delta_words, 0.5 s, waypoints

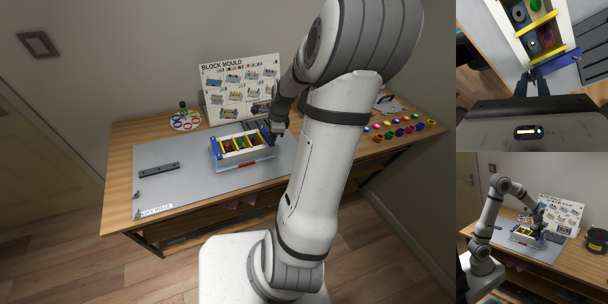R 182 560 524, 0 100 1, 7 -1 100, 19. Base. Camera 678, 0 77 63, 100 0 0

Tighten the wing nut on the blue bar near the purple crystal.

R near 1 cw 5 close 19 B500500500
